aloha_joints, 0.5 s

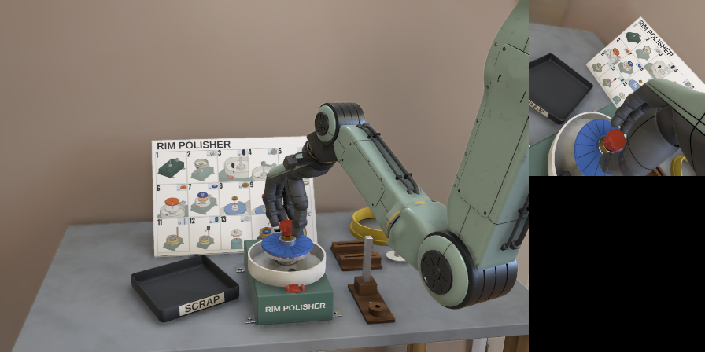R joints 8 7 109 5 -80 -8, 610 -34 166, 0 0 -100, 100 2 0, 44, tips 19 25 149, 27 88 150, 5 88 150, -16 88 146. Torso joints 765. Base. Camera -258 573 643, 79 -51 -34, -54 -84 1
[0.134, 0.125, 1.900, 0.093, -1.388, -0.143, 0.38, 0.019, 0.025, 0.149, 0.027, 0.088, 0.150, 0.005, 0.088, 0.150, -0.016, 0.088, 0.146, 0.765, 0.000, 0.000, 0.000]

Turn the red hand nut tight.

[0.281, 0.242, 1.742, 0.519, -1.569, -0.844, 0.38, 0.019, 0.025, 0.149, 0.027, 0.088, 0.150, 0.005, 0.088, 0.150, -0.016, 0.088, 0.146, 0.765, 0.000, 0.000, 0.000]
